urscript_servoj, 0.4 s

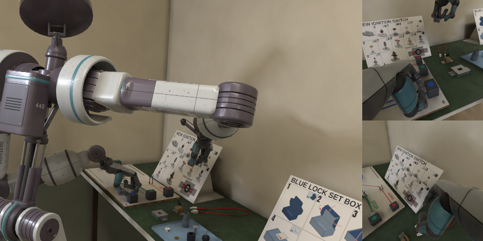R joints 77 95 -83 129 62 -39 59, 496 -395 1008, -5 32 -95, 99 -12 -9, 11, tips 24 36 134, 26 80 135, 9 54 93. L joints 14 18 -37 122 29 -66 18, 419 -115 832, -18 -38 -91, -83 55 -6, 1, tips 24 -42 133, 27 -72 136, 8 -56 78. Torso joints 539. Base. Camera -975 -980 1481, 90 41 -17, 42 -91 6
servoj([1.3358, 1.6498, -1.4535, 2.2469, 1.0905, -0.6880, 1.0327]) # right
rq_move(232) # right
set_thumb([0.024, 0.036, 0.134]) # right
set_index([0.026, 0.080, 0.135]) # right
set_middle([0.009, 0.054, 0.093]) # right
servoj([0.2507, 0.3163, -0.6521, 2.1332, 0.5067, -1.1520, 0.3125]) # left
rq_move(253) # left
set_thumb([0.024, -0.042, 0.133]) # left
set_index([0.027, -0.072, 0.136]) # left
set_middle([0.008, -0.056, 0.078]) # left
set_torso([0.539])
set_base([0.000, 0.000, 0.0000])

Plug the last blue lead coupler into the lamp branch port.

set_index([0.026, 0.081, 0.135]) # right
set_middle([0.008, 0.054, 0.093]) # right
servoj([0.2460, 0.3119, -0.6453, 2.1325, 0.5027, -1.1620, 0.3289]) # left
rq_move(246) # left
set_thumb([0.024, -0.041, 0.133]) # left
set_index([0.027, -0.073, 0.137]) # left
set_base([0.000, 0.000, -0.0004])
